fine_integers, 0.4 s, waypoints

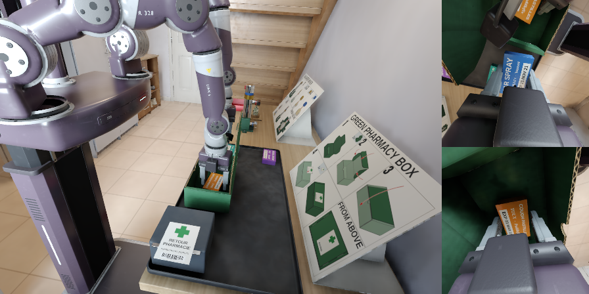R 395 32 22, 1 7 -100, -99 13 0, 64. L 382 176 113, -1 -7 -100, -99 -12 1, 51. Base. Camera 478 -545 475, -11 87 -48, 99 16 6
39507,3198,2242,-20338,23209,731,6358,38196,17633,11334,23137,-20406,654,5082,0,0,0

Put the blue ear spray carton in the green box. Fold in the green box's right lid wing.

39528,1806,6258,-20382,23043,637,6358,38201,17656,11344,23138,-20407,655,4795,-14,6,-1
